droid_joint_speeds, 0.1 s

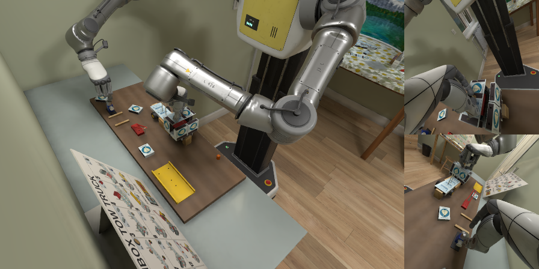R joints 58 61 -68 84 120 -57 -70, 642 -297 949, 0 4 -100, 4 100 4, 15, tips 15 29 134, 17 73 136, 7 47 80, -11 44 71. L joints 56 29 -56 100 102 -86 -69, 492 -6 981, -5 -5 -100, 80 59 -7, 0, tips 18 -38 122, 19 -61 124, 7 -48 68, -11 -46 60. Torso joints 845. Base. Camera 879 525 1535, -49 -51 -70, -77 64 7

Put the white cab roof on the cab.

[0.00, 0.00, 0.00, 0.00, 0.00, 0.00, 0.00, 0.86, 0.000, 0.000, 0.000, 0.000, 0.000, 0.000, 0.000, 0.000, 0.000, 0.000, 0.000, 0.000, 0.00, 0.00, 0.00, 0.00, 0.00, 0.00, 0.00, 0.92, -0.001, 0.035, 0.000, 0.000, -0.035, 0.000, 0.000, 0.010, 0.030, 0.000, 0.000, 0.020, 0.000, 0.000, 0.000, 0.00]
